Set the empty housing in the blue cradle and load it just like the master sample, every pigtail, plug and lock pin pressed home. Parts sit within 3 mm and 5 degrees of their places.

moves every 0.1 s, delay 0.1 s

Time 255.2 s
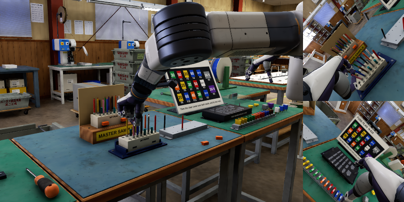C512 R636543594500600500419500559096t515488623i521606624m504606625r487607622l472604602e698434546 L484571476491599504547508412001t517466606i519444608m507455562r490457556l478458551e513498375

Lt501504501i499494500m500501506l500501503
Lt501500500m500500506r500502507l501502506
Lm499500506r500500504l500501502
Lt500499500m499500505r500500504l501502503
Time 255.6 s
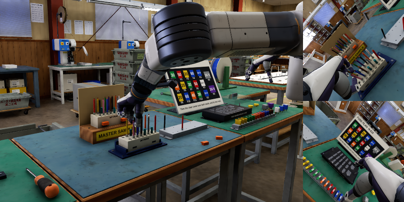C512 R636543594500600500419500559096t515488623i521606624m504606625r487607622l472604602e698434546 L484571476491599503547508412007t518468606i518438608m507456570r490459562l478460556e513498375

Lm500501504l501501503
Lm500500502r500500502
Lr500500502
Lm500500501l500500501
L500494500r500501501
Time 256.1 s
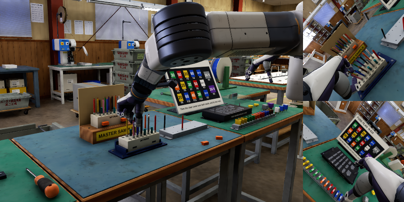C512 R636543594500600500419500559096t515488623i521606624m504606625r487607622l472604602e698434546 L484571476491599504547508412007t518468607i518437608m506456574r490459565l479461559e513498375

L501482501
L506478510500497500500
L514484525501493500500
L523495539501489499500e486503535
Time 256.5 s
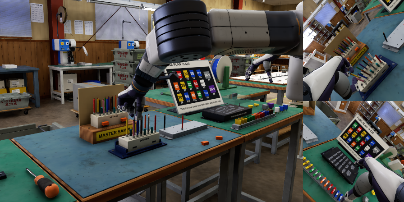C512 R636543594500600500419500559096t515488623i521606624m504606625r487607622l472604602e698434546 L487564480491599504551508414006t518468607i518437608m506457574r490460566l479461559e512497377

L527501547501487499500e484506547
L529504550501486499500e485509556
L530505550502486499500e488511558
L530504549502486499500
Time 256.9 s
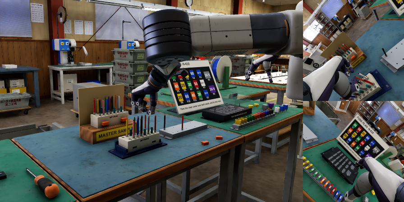C512 R636543594500600500419500559096t515488623i521606624m504606625r487607622l472604602e697434546 L497566498492600504566508425006t518468607i518437608m506457574r490460566l479461559e507500397

L531504550502485499500
L529504549501485499500
L528506547501485499500
L523512538501488499500
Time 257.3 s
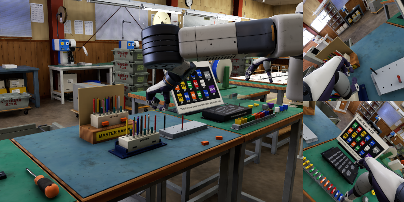C512 R636543594500600500419500559096t515488623i521606624m504606625r487607622l472604602e698434546 L508567515492600504578509438006t518468607i518437608m506457574r490460566l479461559e506504416

L516524526501493499500
L508529513
L503526504
L501516501
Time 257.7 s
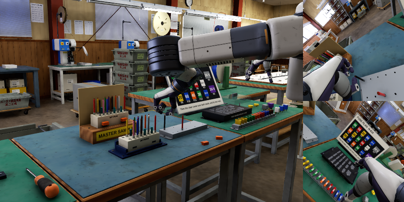C512 R636543594500600500419500559096t515488623i521606624m504606625r487607622l472604602e698434546 L513577525493600504583508445006t518468607i518437608m506457574r490460566l479461559e510511432

hold
L500502500
hold
hold
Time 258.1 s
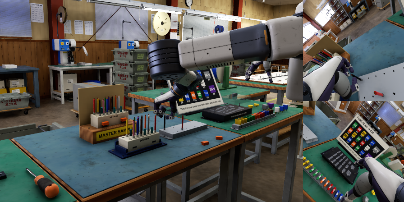C512 R636543594500600500419500559096t515488623i521606624m504606625r487607622l472604602e698434546 L513578525493600505583508445006t518468607i518437608m506457574r490460566l479461559e510512432

hold
Lt500495500i500505500
hold
Li501505500
Li501505500
